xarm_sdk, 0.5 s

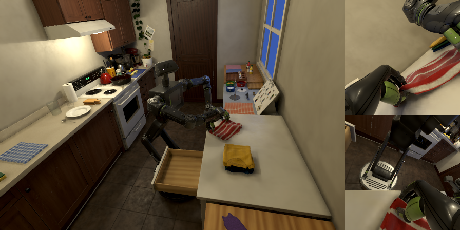R 394 85 839, 14 -4 -99, -97 22 -14, 21, tips 15 29 125, 21 65 126, 4 65 125, -13 64 122, -28 64 109. L 457 280 850, 67 -18 -72, -70 17 -69, 10, tips 15 -34 124, 21 -60 125, 4 -59 125, -13 -60 122, -28 -62 109. Base. Camera 947 -1165 1795, -53 69 -49, 82 55 -11
right.set_servo_cartesian([393.5, 84.7, 839.1, -171.8, -0.6, -102.9])
right.set_gripper_position(184)
right.move_thumb(15.2, 29.2, 124.5)
right.move_index(21.2, 65.1, 126.0)
right.move_middle(3.8, 64.9, 125.5)
right.move_ring(-12.8, 63.8, 121.7)
right.move_little(-27.8, 64.1, 109.2)
left.set_servo_cartesian([456.9, 279.8, 849.9, -136.2, -0.6, -104.6])
left.set_gripper_position(93)
left.move_thumb(15.2, -34.2, 124.2)
left.move_index(21.0, -59.9, 125.2)
left.move_middle(4.2, -59.5, 125.4)
left.move_ring(-12.7, -60.2, 121.7)
left.move_little(-27.7, -62.1, 109.4)
base.move(0.0, 0.0, 0.0)

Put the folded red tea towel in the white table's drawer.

right.set_servo_cartesian([395.3, 83.8, 836.8, -177.2, -0.4, -102.9])
right.set_gripper_position(216)
right.move_thumb(15.3, 26.7, 124.7)
right.move_index(21.2, 65.8, 126.0)
right.move_middle(3.8, 66.6, 125.6)
right.move_ring(-12.8, 67.0, 121.7)
right.move_little(-27.6, 69.0, 109.2)
left.set_gripper_position(90)
left.move_thumb(15.3, -34.0, 124.3)
left.move_index(21.0, -59.1, 124.5)
left.move_middle(4.2, -59.4, 125.5)
left.move_ring(-12.7, -60.3, 121.7)
left.move_little(-27.7, -61.3, 109.4)
